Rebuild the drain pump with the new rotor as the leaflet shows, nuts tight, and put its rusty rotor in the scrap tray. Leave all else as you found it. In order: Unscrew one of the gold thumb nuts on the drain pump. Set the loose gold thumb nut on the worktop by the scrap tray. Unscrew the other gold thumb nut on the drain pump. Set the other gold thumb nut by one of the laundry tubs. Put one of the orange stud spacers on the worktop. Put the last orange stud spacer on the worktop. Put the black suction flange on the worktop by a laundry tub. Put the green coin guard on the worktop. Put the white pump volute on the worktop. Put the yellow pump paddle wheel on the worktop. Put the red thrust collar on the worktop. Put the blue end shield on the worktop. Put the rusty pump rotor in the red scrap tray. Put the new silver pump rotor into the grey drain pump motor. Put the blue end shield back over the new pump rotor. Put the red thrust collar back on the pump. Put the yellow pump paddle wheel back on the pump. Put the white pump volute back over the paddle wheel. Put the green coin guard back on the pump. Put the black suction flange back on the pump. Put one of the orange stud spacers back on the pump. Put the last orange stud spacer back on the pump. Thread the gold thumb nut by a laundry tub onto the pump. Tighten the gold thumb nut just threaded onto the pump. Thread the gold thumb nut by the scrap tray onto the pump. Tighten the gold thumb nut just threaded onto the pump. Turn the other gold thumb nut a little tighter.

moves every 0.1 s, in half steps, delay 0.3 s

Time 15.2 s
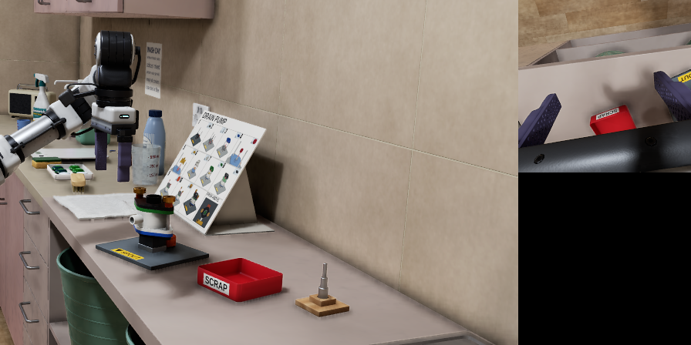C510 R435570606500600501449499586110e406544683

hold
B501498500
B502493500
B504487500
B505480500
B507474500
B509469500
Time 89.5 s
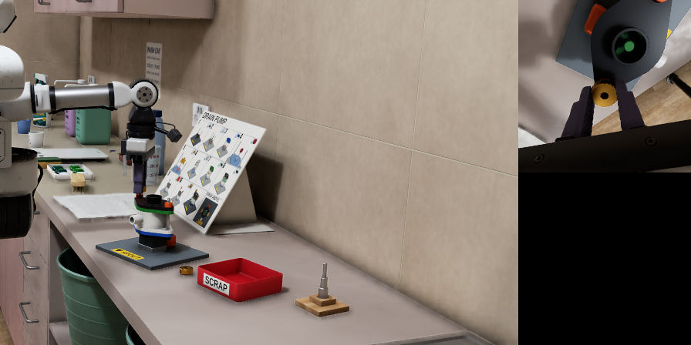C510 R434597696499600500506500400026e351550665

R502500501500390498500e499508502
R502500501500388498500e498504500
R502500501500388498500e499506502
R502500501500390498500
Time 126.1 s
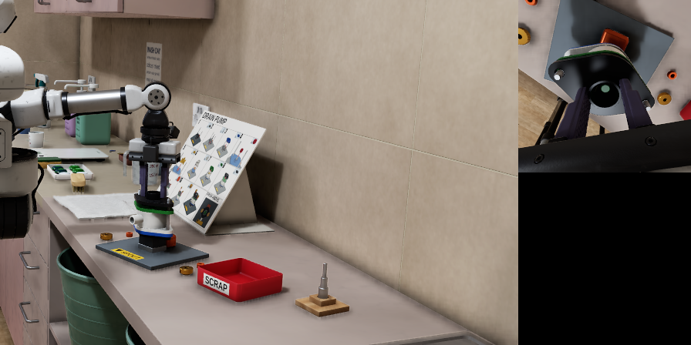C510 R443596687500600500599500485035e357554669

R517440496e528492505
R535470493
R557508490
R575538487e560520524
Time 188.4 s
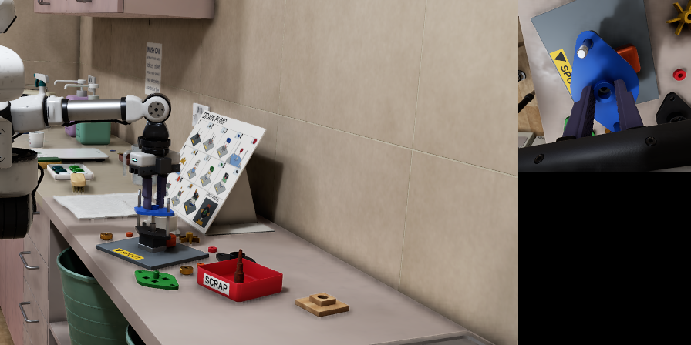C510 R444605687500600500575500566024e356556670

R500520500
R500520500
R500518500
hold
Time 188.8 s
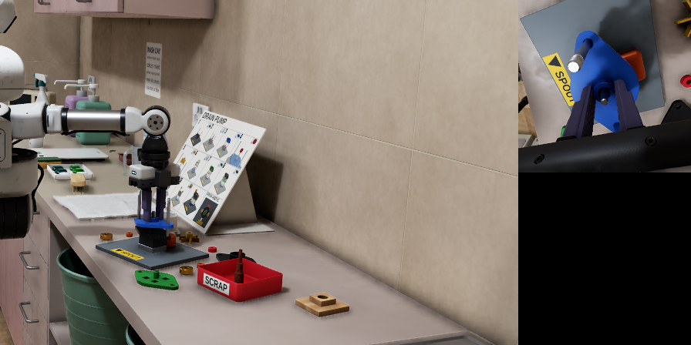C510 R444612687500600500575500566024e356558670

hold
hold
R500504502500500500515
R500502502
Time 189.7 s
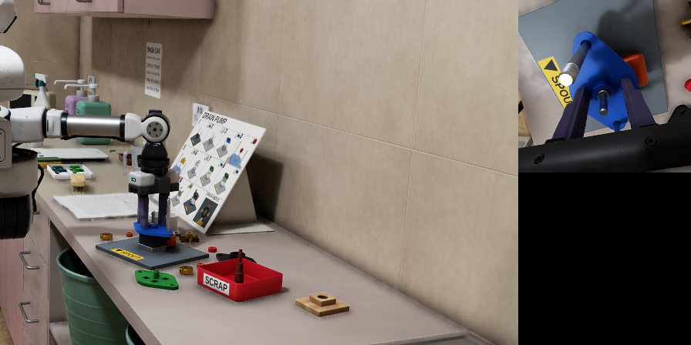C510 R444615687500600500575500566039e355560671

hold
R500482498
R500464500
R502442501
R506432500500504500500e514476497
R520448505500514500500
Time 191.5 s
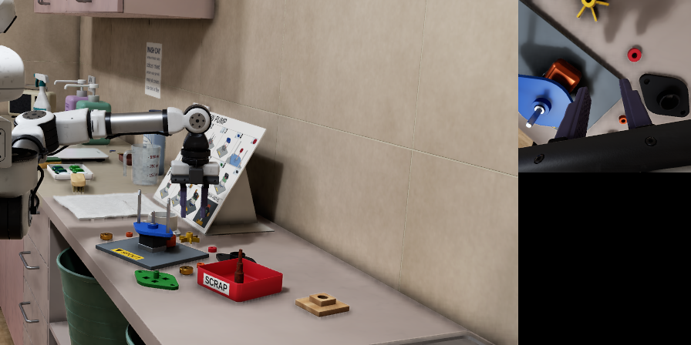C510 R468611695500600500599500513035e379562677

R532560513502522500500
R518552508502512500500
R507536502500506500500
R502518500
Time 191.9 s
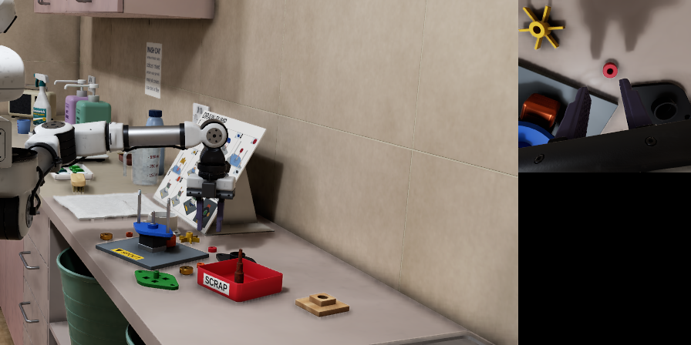C510 R477620699500600500599500489035e389567679

R500506500
hold
hold
R498508500
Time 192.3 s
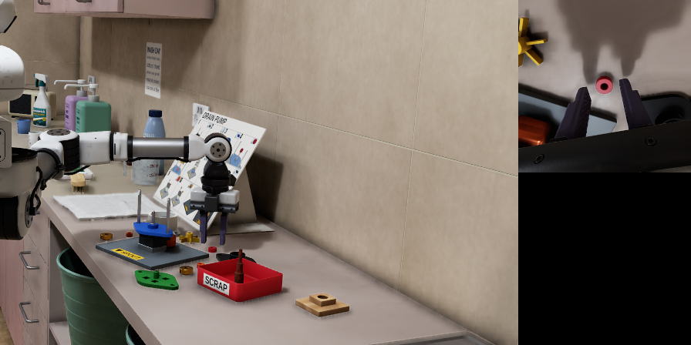C510 R479627699500600500599500485035e391572680

R498516500
R500518500
R500516500500500500465
R500510500
R500504500
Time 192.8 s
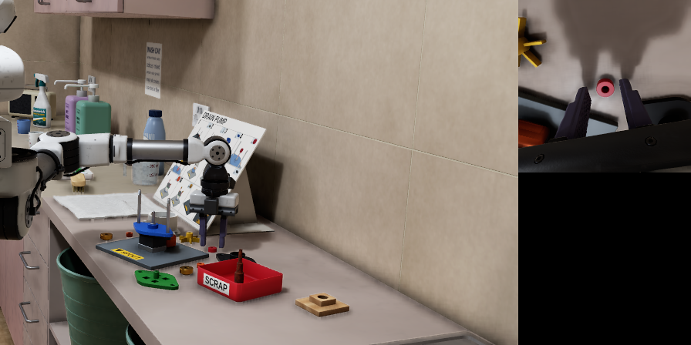C510 R478629699500600500599500485035e391573680

hold
hold
hold
hold
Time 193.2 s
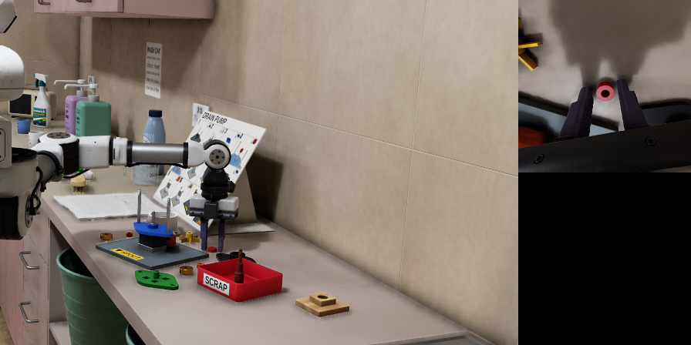C510 R478631699500600500599500485022e391574680

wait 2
R500492500
R500482500
R500458500
R495438497
R473432490
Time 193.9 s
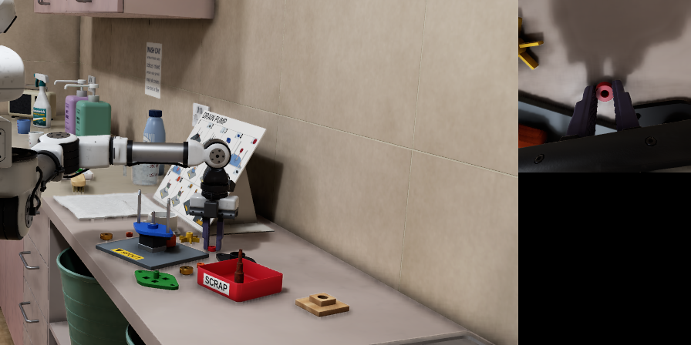C510 R478630699500600500599500485019e391573680

R450436482e449474494
R430444476
R421450472
R417452471
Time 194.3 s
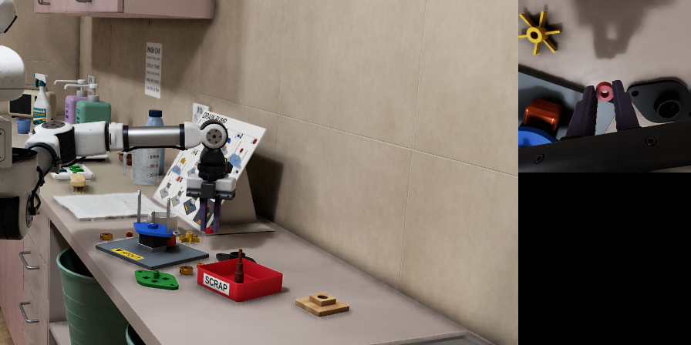C510 R475617698500600500599500485019e389567679

R417454471
R423458472
R432462476
R451472484
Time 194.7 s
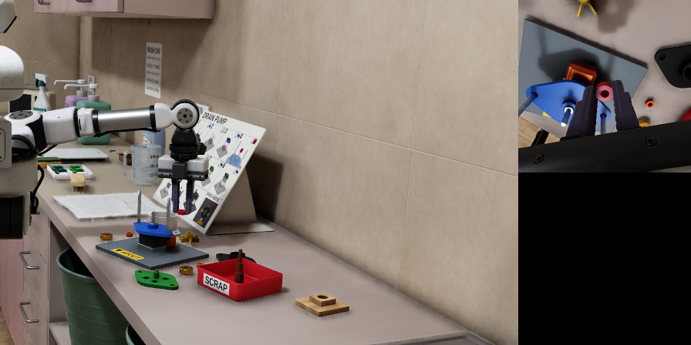C510 R458606692500600501599500485019e372562676

R468482489
R486492495
hold
hold
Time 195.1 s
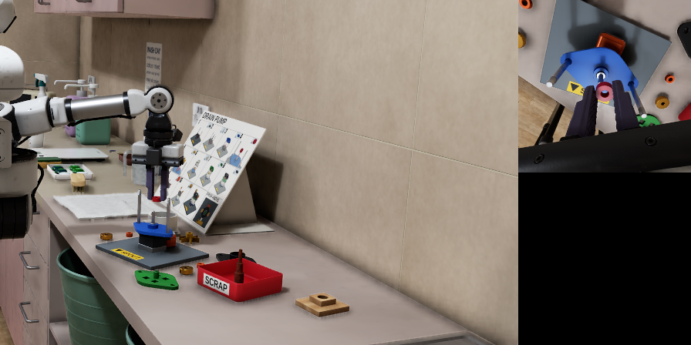C510 R445598688500600500599500485019e359559672

R500512500
R500522500
R500526500
R500526500
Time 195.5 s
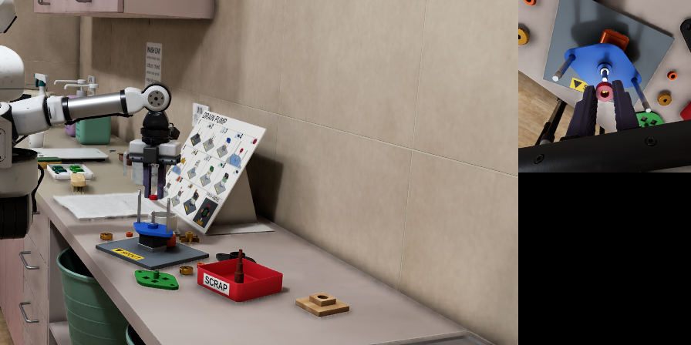C510 R444598687500600500599500485019e357558671

R500522500
R500518500
R500520500
R500522500
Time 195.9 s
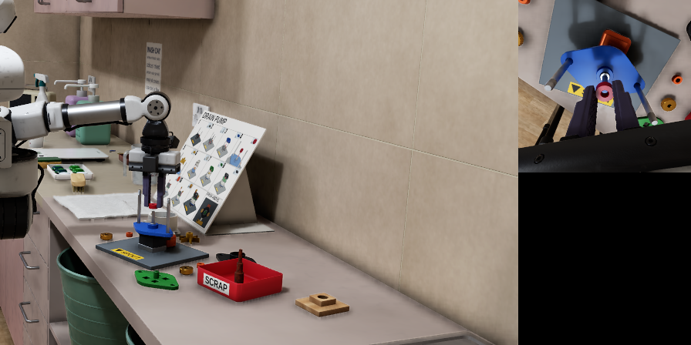C510 R444604687500600500599500485019e357560672

R500526500
R500526500e497520505
R500522500
R500518500
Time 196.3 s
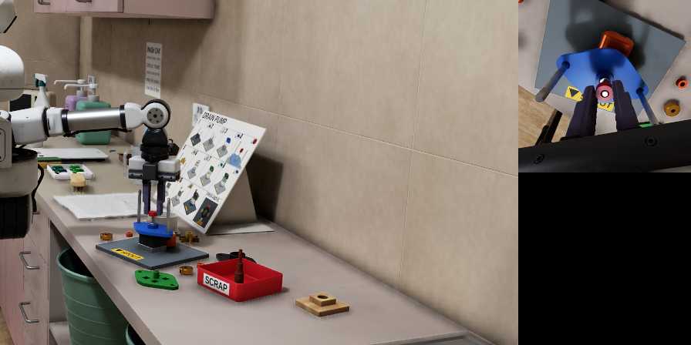C510 R444608687500600500599500485019e356563672

hold
hold
R500504500500500500516
R500502500
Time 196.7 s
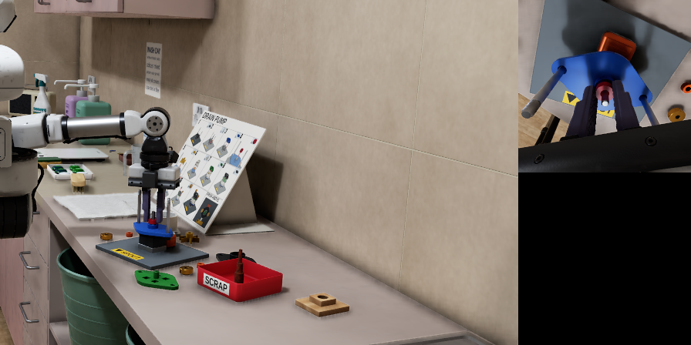C510 R444612687500600500599500485019e356566673

hold
hold
hold
hold
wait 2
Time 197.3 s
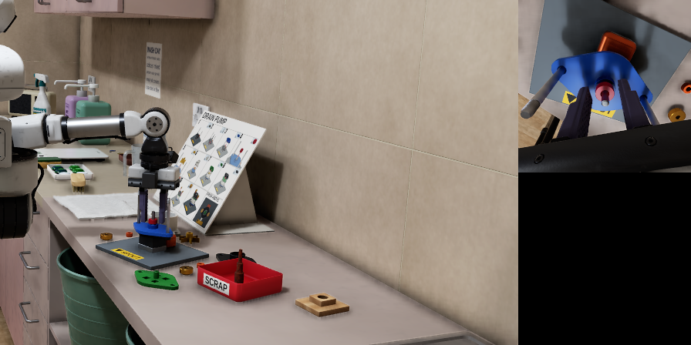C510 R444612687500600500599500485035e356566673

hold
R500484500
R500466500
R500452500
R503452503500498500500
R511470518500492500500
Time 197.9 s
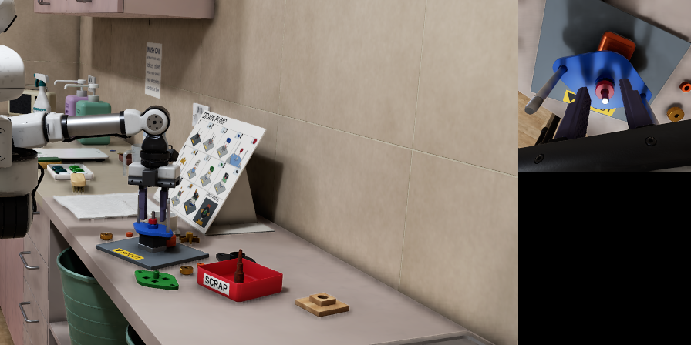C510 R444610687500600500599500485035e356565673

R521494536500484500496
R533510556500474500500
R540516568500468500500
R544518576500466500500
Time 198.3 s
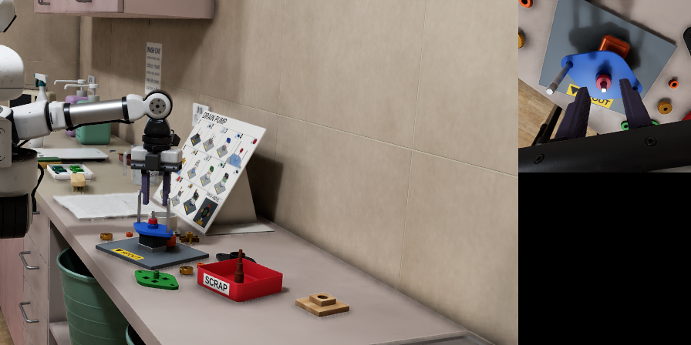C510 R445602690500600500599500489035e358560672

R546522577500466500500
R546534575502466500500
R542546570502468500500
R530562552502476500500
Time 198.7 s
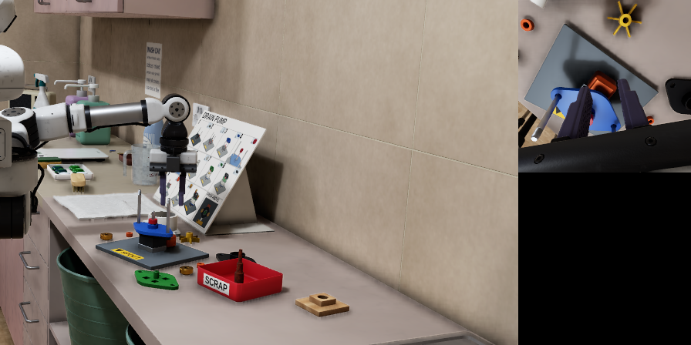C510 R454606705500600499599500513031e368561675

R519570534502486500500
R509558518502494500500
R503538505
R500518500
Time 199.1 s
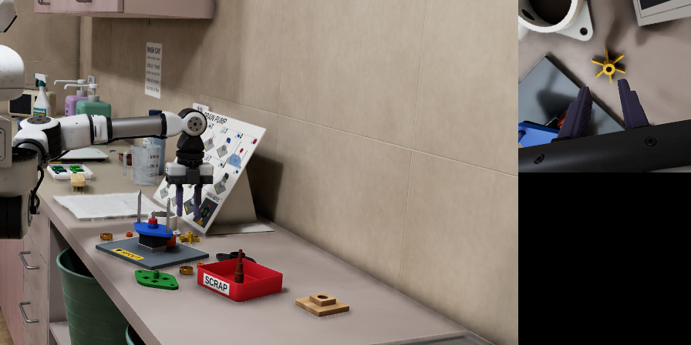C510 R461617717499600500595501533031e381565678

R500506500
hold
hold
R500508500
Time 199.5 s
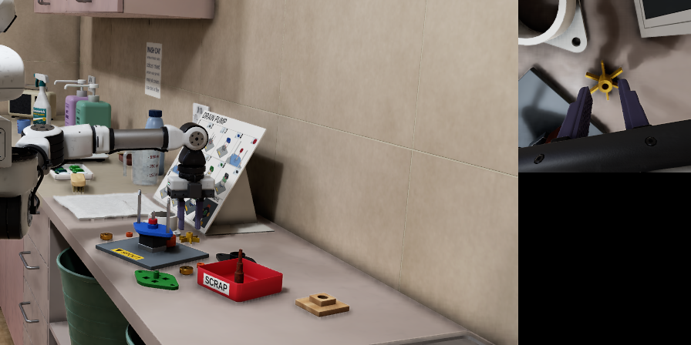C510 R462624719500600500594500534031e382569679

R500516500
R500520500
R500518500500498500469
hold
R500504500
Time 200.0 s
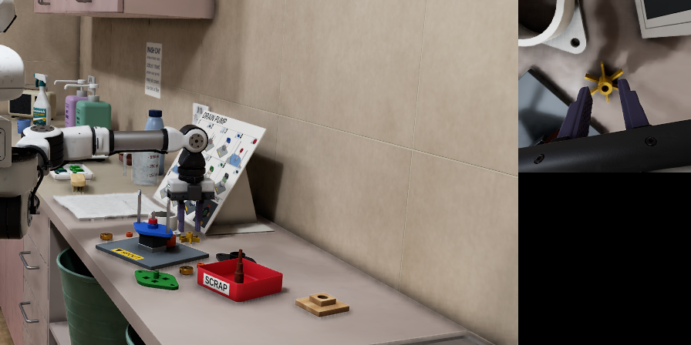C510 R462626719500600500594500534031e382570679

R502502500
hold
hold
hold
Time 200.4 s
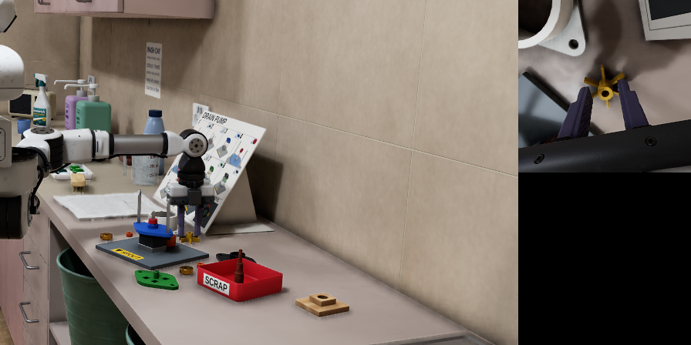C510 R462628719500600500594500535024e382571679

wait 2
R500492500
R500480500
R500454500
R498428499500502500500
R493410487500506500500e494466491
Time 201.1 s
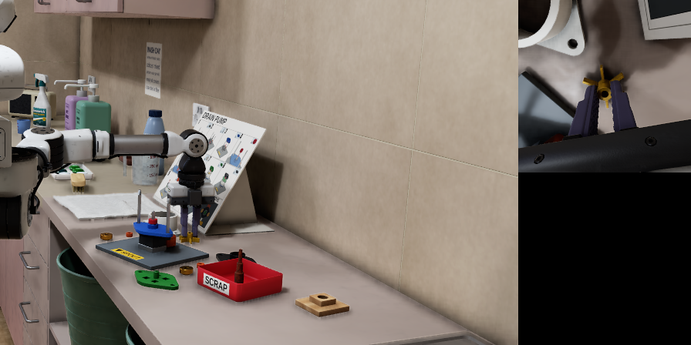C510 R463628719500600500594500535016e382571679

R483408471500512500500e483462490
R468426448498524500500
R457450428498532500500
R453466419500536500500
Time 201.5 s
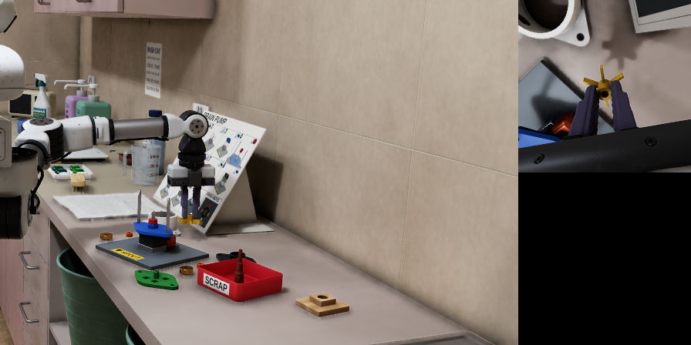C510 R462613718500600501594500533016e382565678

R453472419500538500500
R454476423498536500500
R457478428499532502500
R468484446499524502500
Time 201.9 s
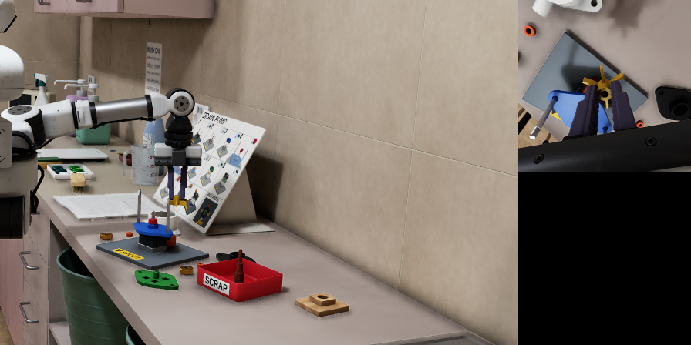C510 R454601704501600501599499512016e370559675

R479490464498516500500
R490496484
hold
hold
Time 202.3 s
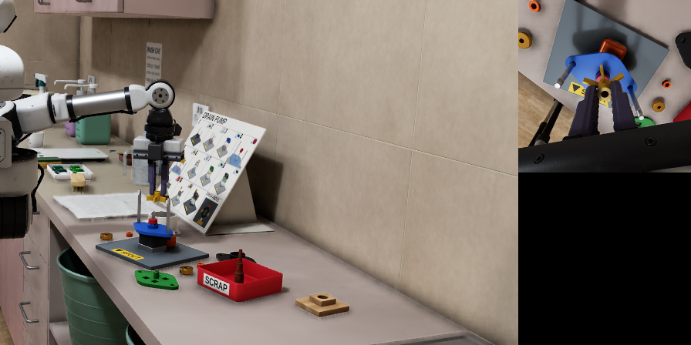C510 R445596689500600501599500488016e359557671

hold
hold
R500508500
R500518498
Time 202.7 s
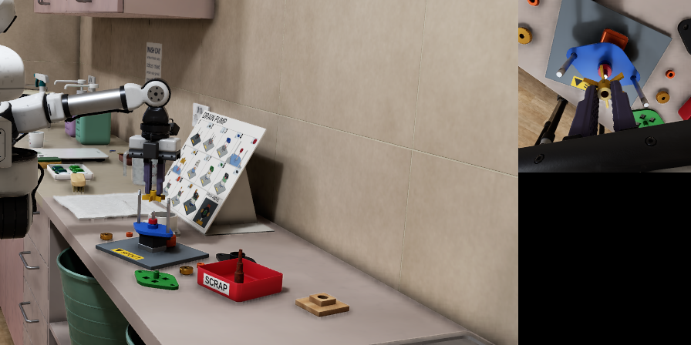C510 R444595687500600500599500485016e358557671

R500524498
R502524500
R502522500
R500520500
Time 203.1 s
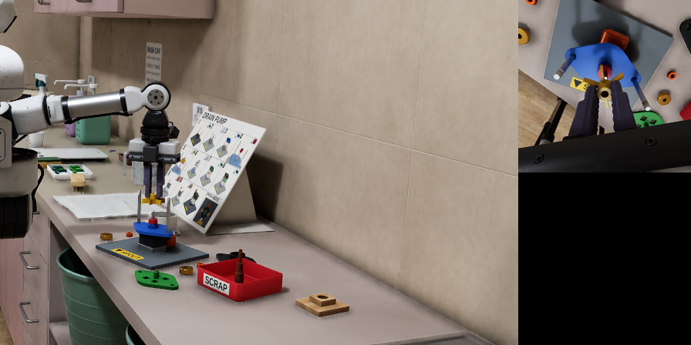C510 R443598687500600500599500485016e357558671

R498520500
R500520500
R500522500
R500528500
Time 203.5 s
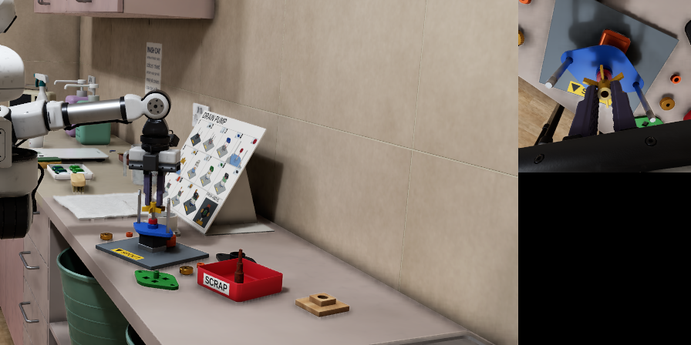C510 R444603687500600500599500485016e357560672

R500532500
R500534502
hold
hold
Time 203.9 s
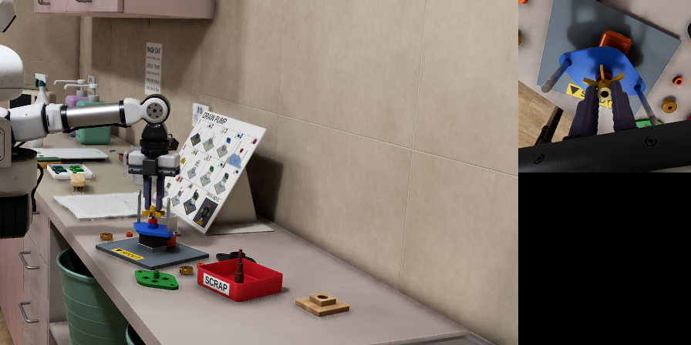C510 R444605687501600501599500485016e356561672

hold
R500510500498500500516
R500504500e500508502
R500502500
hold
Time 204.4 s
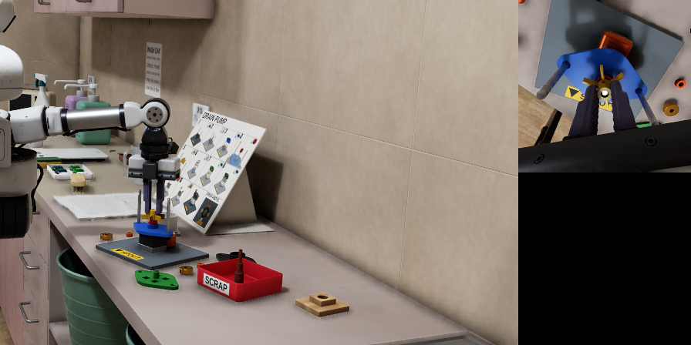C510 R444607687501600501599500485016e356562672

hold
hold
hold
hold
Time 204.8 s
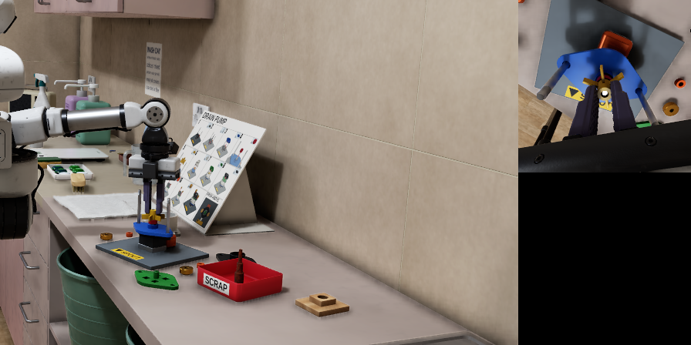C510 R444607687500600500599500485023e356563672

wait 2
R500482500
R500462500
R500440502
R500430508
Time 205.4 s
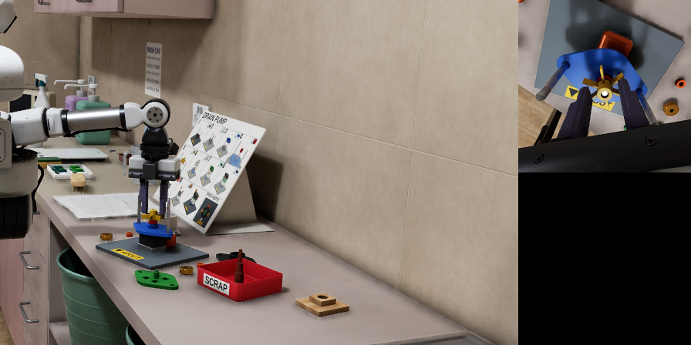C510 R444607687500600500599500485032e356563672

R499444529
R499468554500500500540
R500494581500500502540
R500512597500500502540
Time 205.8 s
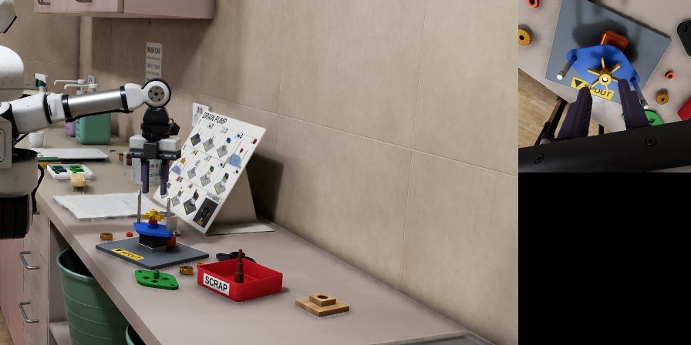C510 R444594689500600500599500485032e358557671

R499520603502500500540
R497522604502500500540
R497524604502498500528
R499530601
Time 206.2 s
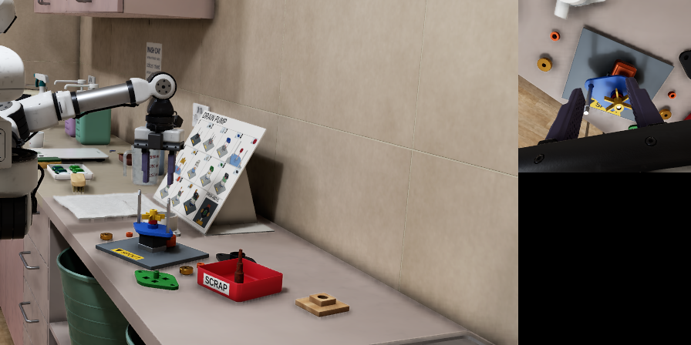C510 R444593707500600499599500485056e363557673

R501546593
R500562581
R500576556
R501578535
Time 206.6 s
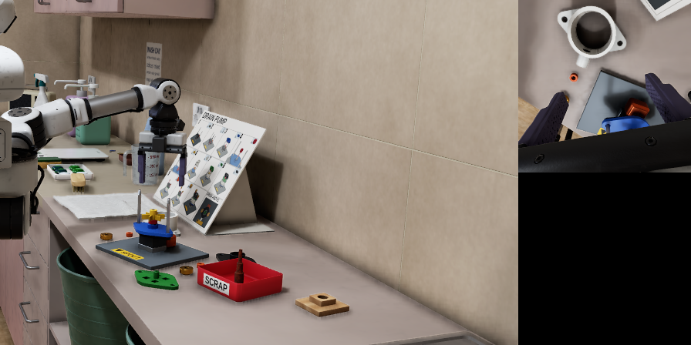C510 R443599728500600499599500486091e372561676

R500562516
R500540506
R499520502
hold
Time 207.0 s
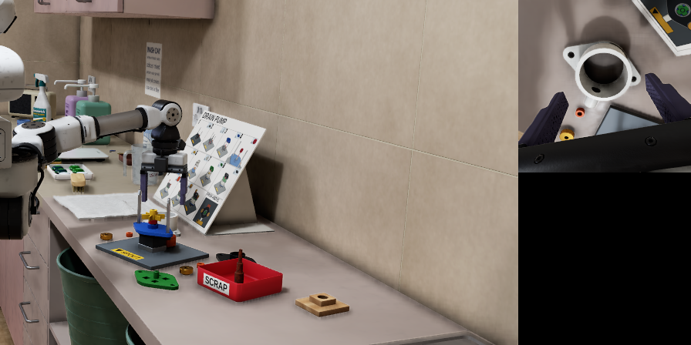C510 R443614739500600499599500486091e378568679

hold
hold
R502516500
R500530500
R500534500
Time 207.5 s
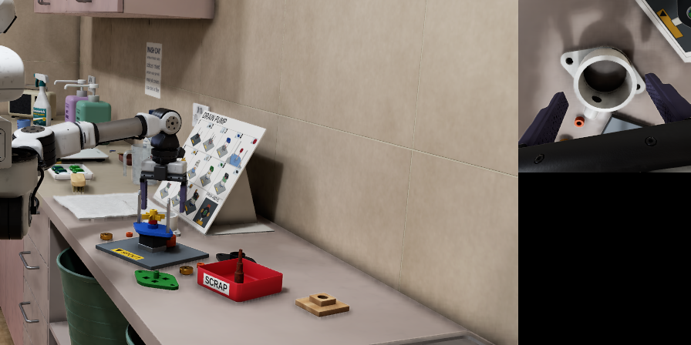C510 R443618739500600500599500486091e377571679

R500528500500500500460
R500518500500500500460
R500508500500500500460
hold
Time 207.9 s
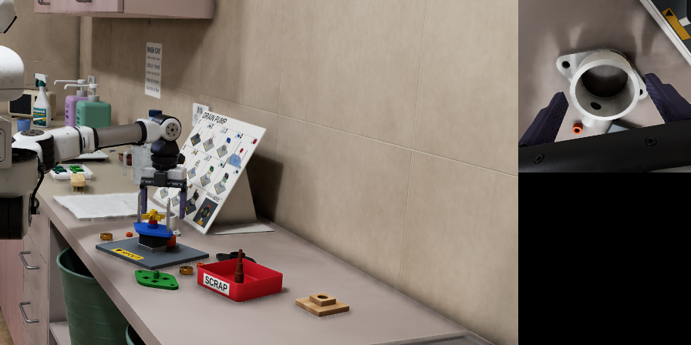C510 R443623739500600500599500486091e377573679

hold
R500500500500500500460
R500500500500500500490
R500500500500500500490
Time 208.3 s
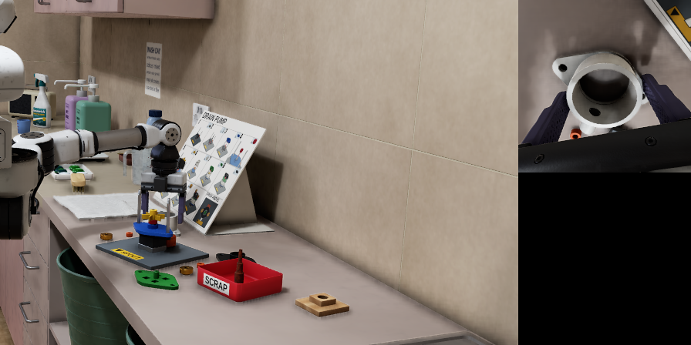C510 R443625739500600500599500486077e376574679

R500500500500500500490
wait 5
R500492500
R500480500
R500454500
R500430498
R499408496
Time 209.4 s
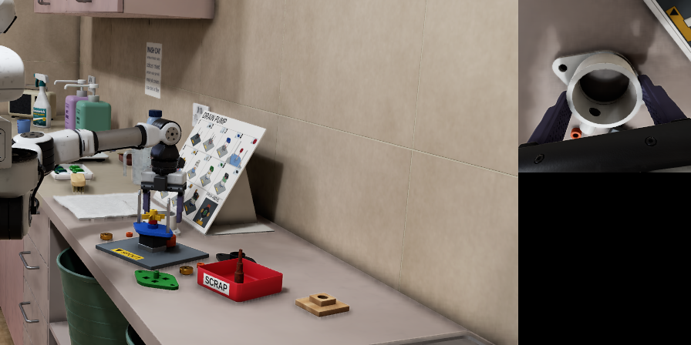C510 R443624739500600500599500486075e376574679

R501400487
R501404465
R501418440e476464487
R499440416
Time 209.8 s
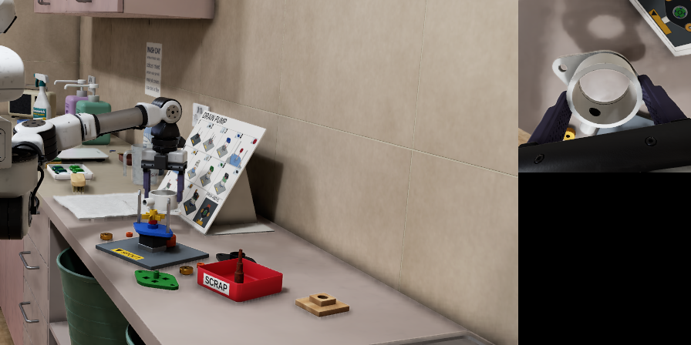C510 R443608739500600500599500486075e378567678

R500458403
R501468397
R502472394
R502472392498502500500
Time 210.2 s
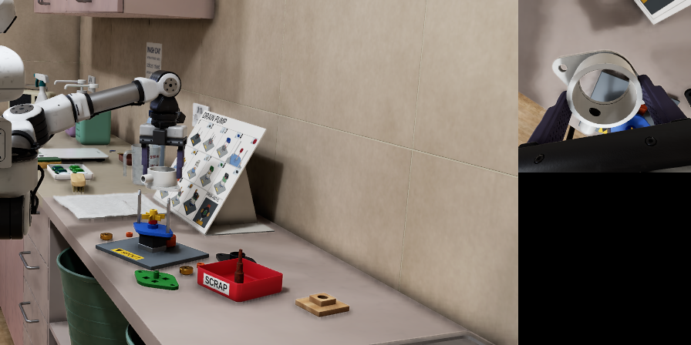C510 R443592724500600501599500486075e373559676

R500474395
R501478407
R501486423
R502502450
